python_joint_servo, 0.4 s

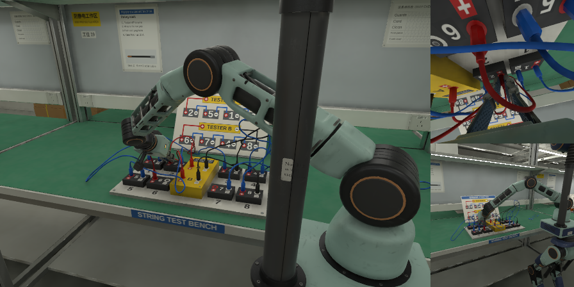R joints -79 59 -5 71 -61 50 112, 395 624 912, 77 9 -64, -11 99 0, 12. Torso joints 351. Base. Camera -438 103 1357, 86 34 -37, 37 -93 -1
arm.servo_j([-1.377, 1.023, -0.091, 1.231, -1.069, 0.874, 1.957])
arm.gripper.move(0.012)
torso.move(0.351)
base.move(0.000, 0.000, 0.000)

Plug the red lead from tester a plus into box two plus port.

arm.servo_j([-1.373, 1.021, -0.088, 1.227, -1.065, 0.876, 1.949])
arm.gripper.move(0.023)
